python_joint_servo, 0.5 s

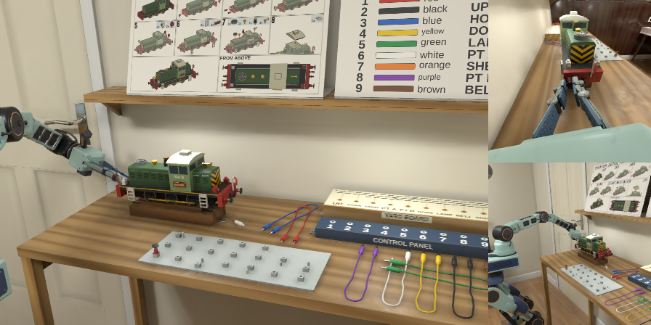R joints -23 75 -3 44 -56 102 110, 635 -5 880, -9 -94 -34, -97 0 26, 15. Torso joints 274. Base. Camera -536 -928 1376, 87 38 -31, 39 -92 -5
arm.servo_j([-0.407, 1.301, -0.054, 0.766, -0.981, 1.776, 1.922])
arm.gripper.move(0.015)
torso.move(0.274)
base.move(0.000, 0.000, 0.000)

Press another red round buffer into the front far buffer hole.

arm.servo_j([-0.390, 1.291, -0.063, 0.797, -0.984, 1.755, 1.927])
arm.gripper.move(0.000)
base.move(0.000, 0.000, 0.001)
